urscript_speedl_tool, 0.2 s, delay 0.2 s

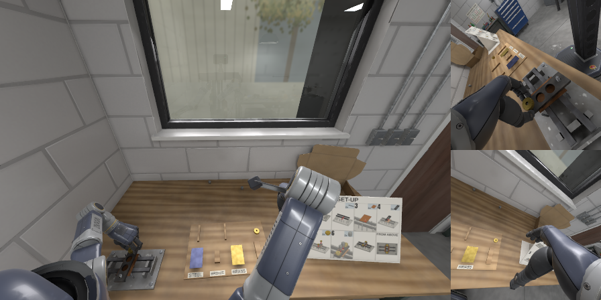R 175 405 308, 0 100 0, 31 0 95, 96, tips 15 -12 123, 21 106 124, 4 106 125, -13 107 122, -28 104 102. L -423 729 357, 1 100 0, -99 1 15, 27, tips 15 -26 124, 24 -67 125, 6 -68 125, -10 -43 56, -22 -42 51. Base. Camera 803, 0 51 86, 100 0 0

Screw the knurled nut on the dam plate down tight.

speedl(in_tool([-0.001, -0.002, -0.001, 0.00, 0.00, 0.00]), a=5) # right
rq_move(0) # right
set_thumb([0.000, 0.000, 0.000]) # right
set_index([0.000, 0.000, 0.000]) # right
set_middle([0.000, 0.000, 0.000]) # right
set_ring([0.000, 0.000, 0.000]) # right
set_little([0.000, 0.000, 0.000]) # right
speedl(in_tool([0.004, -0.003, 0.001, -0.01, -0.01, -2.17]), a=5) # left
rq_move(164) # left
set_thumb([0.000, 0.000, 0.000]) # left
set_index([0.001, -0.005, 0.000]) # left
set_middle([0.000, 0.000, 0.000]) # left
set_ring([0.000, 0.000, 0.000]) # left
set_little([-0.001, 0.002, 0.005]) # left
set_base([0.000, 0.000, 0.00])
